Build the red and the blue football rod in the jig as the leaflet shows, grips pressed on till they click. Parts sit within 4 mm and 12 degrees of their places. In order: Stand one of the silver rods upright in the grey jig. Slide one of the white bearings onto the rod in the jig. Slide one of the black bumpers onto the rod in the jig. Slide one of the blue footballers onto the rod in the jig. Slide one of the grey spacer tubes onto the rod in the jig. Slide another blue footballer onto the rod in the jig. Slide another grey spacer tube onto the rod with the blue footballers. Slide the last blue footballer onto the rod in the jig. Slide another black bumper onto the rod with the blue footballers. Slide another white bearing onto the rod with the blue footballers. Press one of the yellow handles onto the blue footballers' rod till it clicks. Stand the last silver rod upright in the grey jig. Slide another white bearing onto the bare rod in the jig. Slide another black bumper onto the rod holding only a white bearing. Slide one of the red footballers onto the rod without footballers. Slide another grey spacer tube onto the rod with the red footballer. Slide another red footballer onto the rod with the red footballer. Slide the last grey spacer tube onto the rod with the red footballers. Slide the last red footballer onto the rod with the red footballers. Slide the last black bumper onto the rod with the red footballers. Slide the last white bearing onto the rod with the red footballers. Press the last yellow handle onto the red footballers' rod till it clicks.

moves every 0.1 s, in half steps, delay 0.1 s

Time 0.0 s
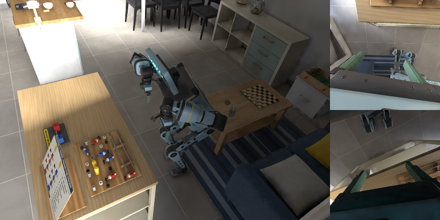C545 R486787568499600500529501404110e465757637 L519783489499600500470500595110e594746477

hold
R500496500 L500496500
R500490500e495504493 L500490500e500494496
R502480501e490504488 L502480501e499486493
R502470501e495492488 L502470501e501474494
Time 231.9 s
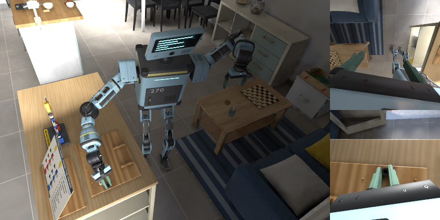C545 R437847424536585461428498430019e399778516 L622725534500600499403500475110e635685609

R497458510500502500500
R487440529
R477430554501502498500
R466426572501504498500
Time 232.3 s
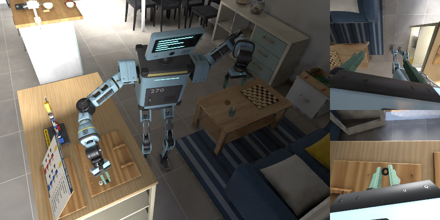C545 R435838428535585460427498431019e394773519 L622725534500600499403500475110e635685609

R460428583
R456430587501504498500
R451434587501504498500
R447436587500504500500
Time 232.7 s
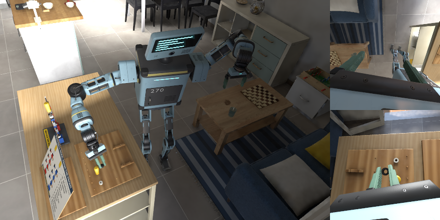C545 R426822447534584459425498434019e379756534 L622725534500600499403500475110e635685609

R444438588502506501500
R442440587503506499500e484396588
R439440585501504498500e495412589
R433440583501506498500
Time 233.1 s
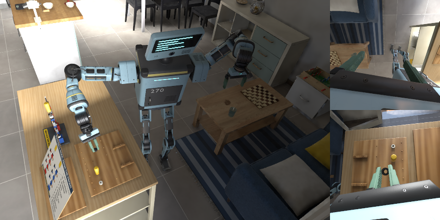C545 R414808466532585458422499437019e372733552 L622725534500600499403500475110e635686609

R430440581500506500500
R430446581500506500500
R427442577500506500500
R424442574502506501500
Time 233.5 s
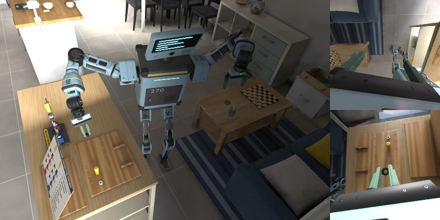C545 R398795484531584456419499442019e374718574 L622725534500600499403500475110e635685609

R421444572502506501500e523494592
R419446571500506500500
R417446570500506500500
R414446568500506500500
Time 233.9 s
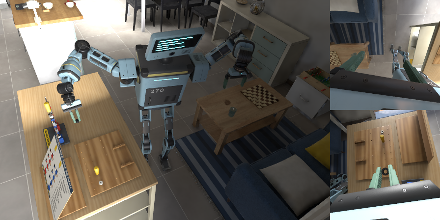C545 R381783500528584454416499446019e379715595 L622725534500600499403500475110e635686609

R411448565501506498500
R410450562503506499500
R407450558502504501500
R406452558499504502500
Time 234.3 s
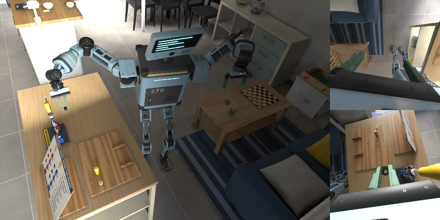C545 R364773513527584454414500449019e384716606 L622725534500600499403500475110e635686609

R405454555500504500500
R402458551
R402466547502502501500
R416480538
